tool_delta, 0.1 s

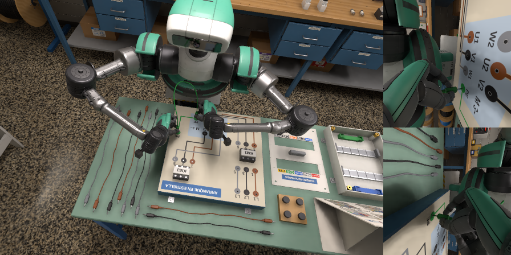R -8 794 513, 65 69 30, -41 -2 91, 1, tips 16 36 125, 16 59 125, 6 44 65, -10 42 57, -22 41 52. L 88 792 593, -58 71 40, -52 7 -85, 2, tips 15 -34 124, 16 -57 125, 7 -44 65, -10 -42 58, -21 -41 52. Base. Camera 875, 6 83 55, 100 -7 0

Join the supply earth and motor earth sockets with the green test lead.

R502500502500500500499t500506499i501494498m500500500r500500500l500500500 L503500503500500500498t500495498i500506498r500500500l500500500 B500500500
